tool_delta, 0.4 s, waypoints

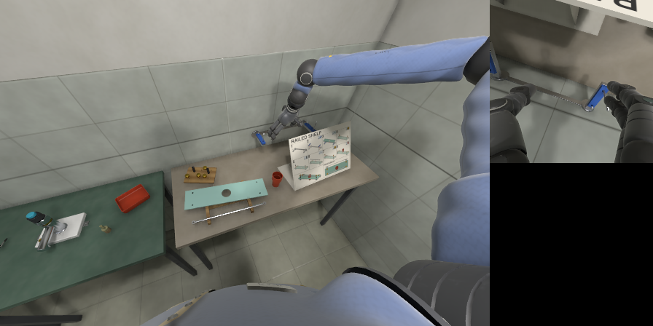R 209 556 763, -6 93 36, -83 15 -54, 128, tips 0 -76 177, 15 75 178, -15 74 178. Base. Camera 793, 0 74 68, 100 0 0

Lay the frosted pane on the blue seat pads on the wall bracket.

R506602515521466468500t500500500i500500500m500500500 B500500500
